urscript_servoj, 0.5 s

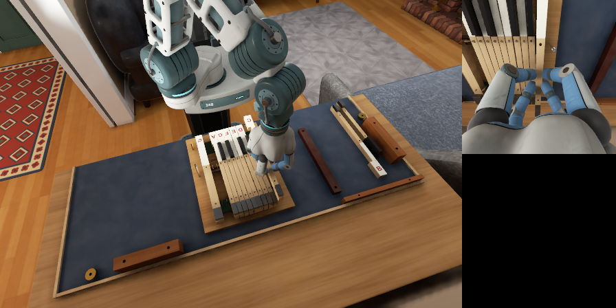R joints 36 -69 15 121 0 45 -11, 469 84 94, 0 0 -100, 72 70 0, 16, tips 0 -18 156, 19 0 157, 0 17 157, -19 0 157. Torso joints 539. Base. Camera 751 -75 621, -55 11 -83, 29 96 -6
servoj([0.6254, -1.2066, 0.2590, 2.1044, -0.0023, 0.7788, -0.1878])
rq_move(230)
set_thumb([0.000, -0.018, 0.156])
set_index([0.019, 0.000, 0.157])
set_middle([0.000, 0.017, 0.157])
set_ring([-0.019, 0.000, 0.157])
set_torso([0.539])
set_base([0.000, 0.000, 0.0000])

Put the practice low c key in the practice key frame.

servoj([0.6262, -1.2080, 0.2803, 2.1109, -0.0018, 0.7503, -0.2229])
rq_move(253)
set_thumb([0.000, 0.000, 0.146])
set_index([-0.010, 0.000, 0.139])
set_middle([0.000, -0.012, 0.138])
set_ring([0.009, 0.000, 0.140])
set_base([0.000, 0.000, 0.0001])
